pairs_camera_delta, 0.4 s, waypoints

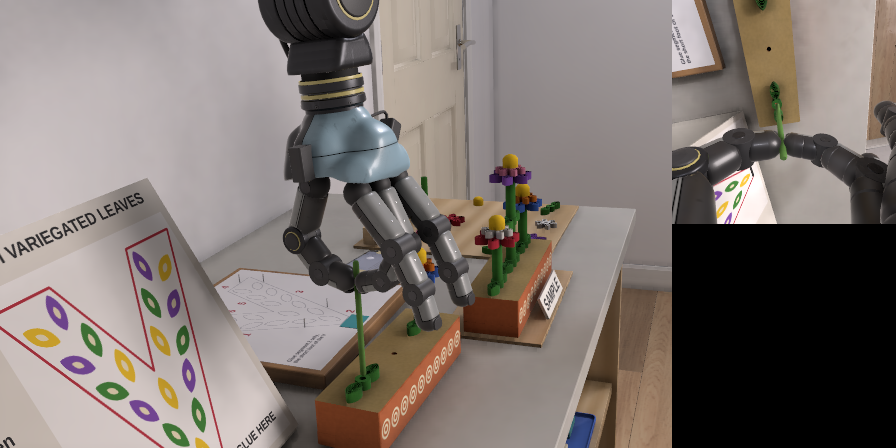R 22 62 767, 14 96 24, 79 4 -61, 0, tips 0 -15 157, 30 95 176, 0 9 159, -30 94 176. Camera 442, -7 -95 -29

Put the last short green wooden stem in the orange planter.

position x=-1 y=+5 z=+1 grip=-1 thumb thumb_x=+0 thumb_y=+6 thumb_z=-3 index index_x=+0 index_y=+0 index_z=+0 middle middle_x=+0 middle_y=-10 middle_z=-6
